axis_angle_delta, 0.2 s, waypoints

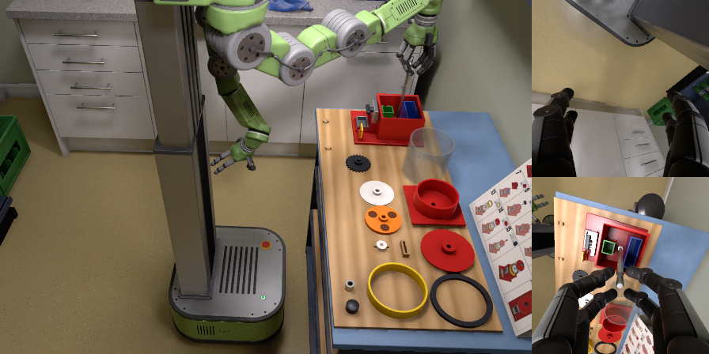R 580 154 1118, 0 -1 -100, 96 27 0, 14, tips 18 -15 146, 18 15 146, -18 12 146, -18 -12 146. L -2 258 590, -44 24 -87, -80 -55 25, 126, tips 18 74 147, 18 -74 147, -18 -74 147, -18 74 147. Base. Camera 177 -1184 1939, -2 71 -70, 100 4 1

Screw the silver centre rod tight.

right position: 0.8 0.5 0.0; rotation: 0.00 0.00 1.00 30.0; gripper: 1.6; thumb: 0.0 -0.1 0.1; index: 0.0 0.1 0.1; middle: 0.0 0.4 0.1; ring: 0.0 -0.4 0.1
left position: 0.0 0.0 0.0
base: 0.0 0.0 0.0
